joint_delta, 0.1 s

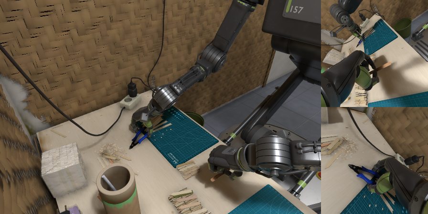R joints 16 13 -19 74 -19 -82 86, 481 -312 17, 0 0 -100, 38 -93 0, 44, tips 15 18 124, 23 76 125, 6 78 125, -9 40 62, -21 39 56. L joints 39 30 -71 85 76 -47 -46, 400 30 60, -1 -4 -100, -8 100 -4, 0, tips 17 -34 107, 19 -54 108, 6 -44 64, -10 -42 57, -21 -41 52. Torso joints 207. Camera 767 264 600, -44 -68 -58, -82 57 -3

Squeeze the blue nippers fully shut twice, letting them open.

R504498497494497495498484t500511498i500489498m500493499r500500497l501501499 L500500500500500500500499t500496498i500505497m500500500r500500500l501500500
